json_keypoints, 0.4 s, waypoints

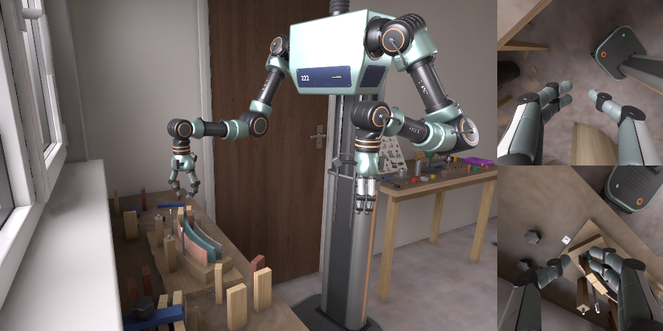R 534 -264 947, 0 1 -100, -51 86 1, 28, tips 0 -23 145, 12 22 147, -12 22 147. L 305 299 1018, 0 -1 -100, -75 -66 1, 23, tips 0 21 145, 12 -19 146, -12 -19 146. Base. Camera 1002 713 1320, -60 -76 -25, -79 62 -1
{"right": {"points": [534.7, -265.7, 1067.5, 546.2, -284.9, 947.2, 522.0, -243.5, 947.8], "thumb": [0.0, -23.1, 145.1], "index": [11.5, 21.8, 146.7], "middle": [-11.5, 22.0, 146.8]}, "left": {"points": [305.6, 299.2, 1137.5, 288.8, 284.2, 1017.7, 321.3, 312.9, 1017.4], "thumb": [0.0, 21.0, 145.2], "index": [11.5, -19.5, 146.4], "middle": [-11.5, -19.5, 146.4]}, "base": [0.0, 0.0, 0.000]}

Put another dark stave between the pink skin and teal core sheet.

{"right": {"points": [489.5, -386.7, 1061.5, 485.8, -410.5, 941.4, 494.1, -362.5, 941.6], "thumb": [0.0, -23.5, 145.2], "index": [11.5, 22.3, 146.5], "middle": [-11.5, 21.6, 146.7]}, "left": {"points": [305.4, 298.9, 1137.6, 288.5, 283.8, 1017.7, 321.6, 313.0, 1017.5], "thumb": [0.0, 21.8, 145.2], "index": [11.5, -19.4, 146.3], "middle": [-11.5, -19.4, 146.3]}, "base": [-0.1, -0.2, 0.000]}
